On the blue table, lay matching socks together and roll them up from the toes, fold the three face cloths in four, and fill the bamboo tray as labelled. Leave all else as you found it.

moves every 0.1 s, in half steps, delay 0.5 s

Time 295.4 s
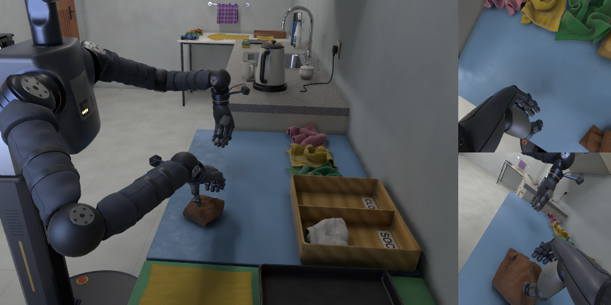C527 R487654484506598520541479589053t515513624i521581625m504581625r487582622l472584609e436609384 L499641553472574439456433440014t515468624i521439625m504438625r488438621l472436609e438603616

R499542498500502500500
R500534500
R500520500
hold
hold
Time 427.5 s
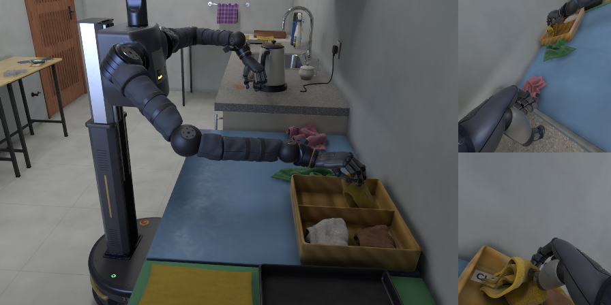C527 R603643493566572477568431477005t513539623i520559626m504560626r487553622l472554609e475615497 L533620659499600500422499562036t514479624i521428625m504428625r487427622l472425609e460575732

R487502500502494504500
R479506499504490507500
R475510499503486510500e481482463
R475512499503486510500e481476463
R476514501503486510500
R479514502504486512500t504518493
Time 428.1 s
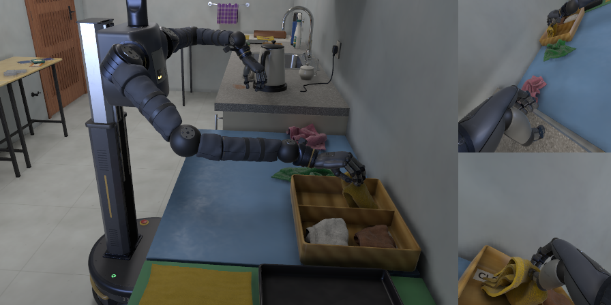C527 R601644493565573479570432478005t513539623i520559626m504560626r487553622l472554609e474615495 L533620659499600500422499562036t514479624i521428625m504428625r487427622l472425609e460575732

R479516504503488514500r500499500
R483518506504490516500
R483522506502492517500
R485522505501492515500
R488522506503490514500
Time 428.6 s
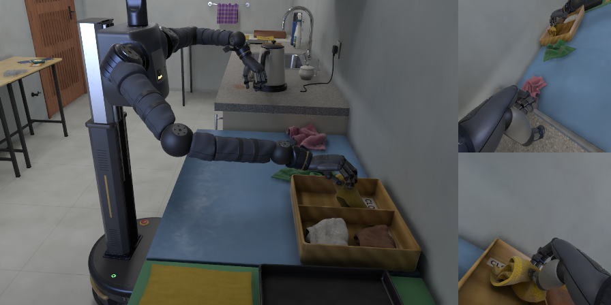C527 R595647494560579489578439486005t513539623i520559626m504560625r487553621l472554609e469609487 L533619659499600500422499562036t514479624i521428625m504428625r487427622l472425609e460575732

R490524507504494516500
R491524505502496517500
R494526505501498515500
R496524506501498515500
R496522506500498513500
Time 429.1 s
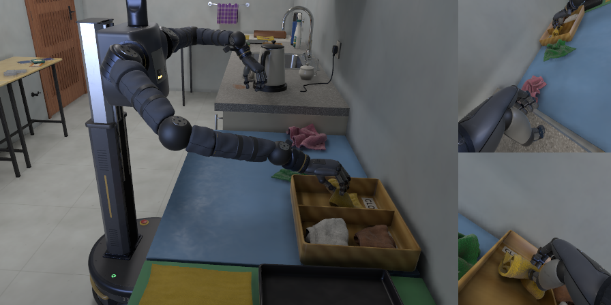C527 R590654496547588496588453492006t514538623i520559626m504559625r487552621l472554609e470602483 L533620659499600500422499562036t514479624i521428625m504428625r487427622l472425609e460575732

R499514503500500509500
R498508501500500504500
hold
hold
hold
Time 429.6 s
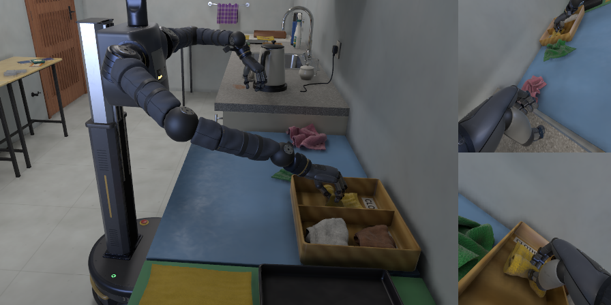C527 R588661498535594498593465494006t514538623i520558626m504559625r487552621l472554609e475596484 L533620659499600500422499562036t514479624i521428625m504428625r487427622l472425609e460575732

R498506501
R498512501
R497514504
R497512504
R496512502
R496514502
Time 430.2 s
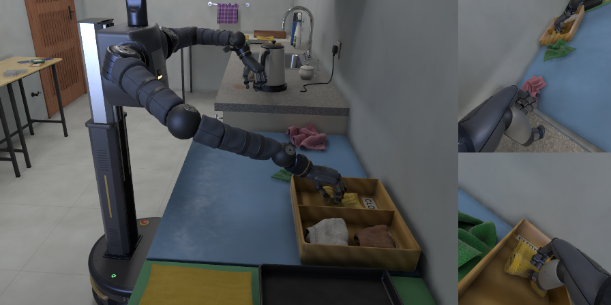C527 R588662498534594498594466494005t514538624i520558626m504559625r487552621l472554609e475596484 L533620659499600500422499562036t514479624i521428625m504428625r487427622l472425609e460575732

hold
hold
hold
R498506501501500506500
R496506502501500511500t503513495i500491497m500496499r500502500l500502500
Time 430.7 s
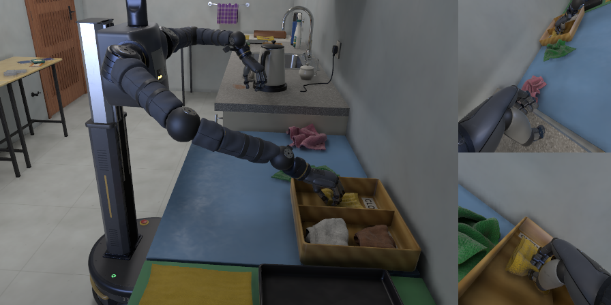C527 R587665498534594498594466494006t514538623i520558626m504559625r487552621l472554609e475598485 L533619659499600500422499562036t514479624i521428625m504428625r487427622l472425609e460575732

R496506502499498512500t502501499i501499499m500501500r500508500l499507500
R496506500499498512500t501495501i501503500m500503501r500509500l500508500
R496504500500500513500t501490501i500508500m501507500r501513500l500511500
R496504500500500513500t500493501i500505500m501504500r501508500l501506500e517470507
R496504500502500513500t500489500i500509500m501509500r501511500l500509500
R496502500502500513500t500497500i500506500m500506500r500503500l500504500
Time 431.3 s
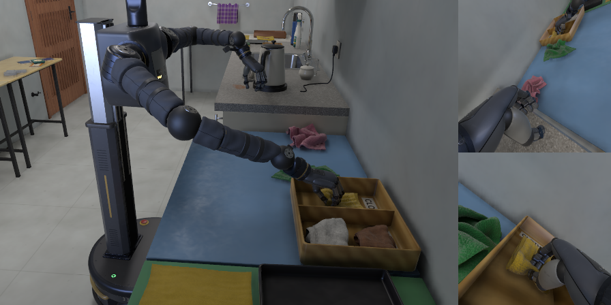C527 R586665498531595498595469494006t514537624i520558626m504559625r487553621l472555609e477595485 L533619659499600500422499562036t514479624i521428625m504428625r487427622l472425609e460575732

R496502500499500512500t500494500i500511499m500510500r499506500l500507500
R497500499499500512500t500498500i500508499r499502500l500504500
R497500499502500513500t500495500i500510499m500510500r500505500l500507500
R496500500501500511500i500507500m500508500
R497500499499500507500
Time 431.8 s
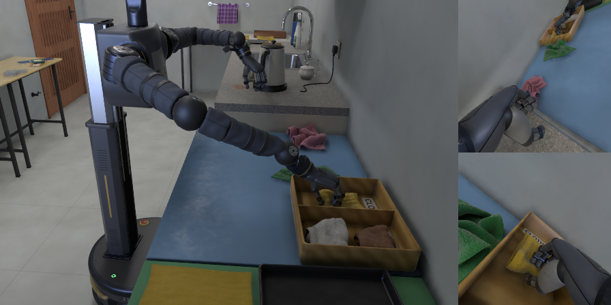C527 R585665498520598499598480494026t515525625i521567625m505567625r488568621l472568609e481588487 L533619659499600500422499562036t514479624i521428625m504428625r487427622l472425609e460576732

hold
Ri500500501m499501501
Ri500499501m499499501
Rt500502500i500503501m500503501
R500494500t500507499i500499500m500501500e500488500
